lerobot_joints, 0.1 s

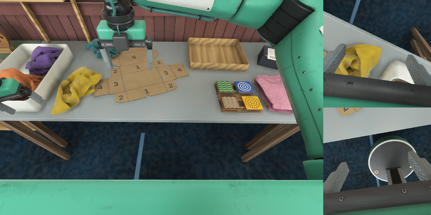R joints 103 6 -82 92 -77 98 -91, 491 99 1057, 0 0 -100, 0 -100 0, 110. L joints -1 72 13 115 81 -100 35, 449 506 899, 10 -10 -99, -23 97 -12, 110. Torso joints 560. Base. Head 0 54. Camera 127 3 1341, 59 0 -81, 0 -100 0
{"right_j1.pos": 102.7, "right_j2.pos": 5.5, "right_j3.pos": -82.5, "right_j4.pos": 92.4, "right_j5.pos": -77.0, "right_j6.pos": 98.0, "right_j7.pos": -91.3, "right_grip.pos": 100, "left_j1.pos": -1.4, "left_j2.pos": 72.2, "left_j3.pos": 12.8, "left_j4.pos": 114.9, "left_j5.pos": 81.0, "left_j6.pos": -99.8, "left_j7.pos": 35.2, "left_grip.pos": 100, "t1.pos": 559.9, "forward.pos": 0.0, "left.pos": 0.0, "turn_left.pos": 0.0, "pan.pos": 0.1, "tilt.pos": 53.9}

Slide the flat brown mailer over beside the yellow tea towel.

{"right_j1.pos": 102.7, "right_j2.pos": 5.5, "right_j3.pos": -82.4, "right_j4.pos": 92.4, "right_j5.pos": -76.9, "right_j6.pos": 98.1, "right_j7.pos": -91.3, "right_grip.pos": 100, "left_j1.pos": 6.7, "left_j2.pos": 70.9, "left_j3.pos": 4.0, "left_j4.pos": 114.8, "left_j5.pos": 79.3, "left_j6.pos": -98.3, "left_j7.pos": 37.3, "left_grip.pos": 100, "t1.pos": 559.7, "forward.pos": 0.1, "left.pos": -0.2, "turn_left.pos": 0.0, "pan.pos": 0.1, "tilt.pos": 53.9}
